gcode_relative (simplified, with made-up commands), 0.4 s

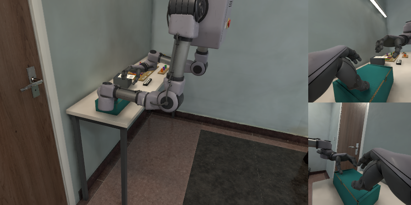R 423 -73 147, 1 76 -65, 65 50 58, 49, tips 15 15 125, 23 78 125, 5 79 125, -14 79 121, -35 79 110. L 456 68 106, 14 -77 -62, -72 35 -60, 69, tips 16 -6 124, 24 -89 125, 5 -89 125, -15 -89 122, -37 -88 110. Base. Camera -170 1006 624, 32 -83 -45, -92 -39 5

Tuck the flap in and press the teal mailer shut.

T1 G91 G1 X0.0 Y0.0 Z0.0 A0.0 B0.0 C0.0 S48.8
T2 G91 G1 X-1.8 Y14.4 Z33.9 A0.0 B0.0 C0.0 S72.2
T2 M100 (thumb) 2.5 -3.0 0.3
M100 (base) 0.1 -0.3 0.0
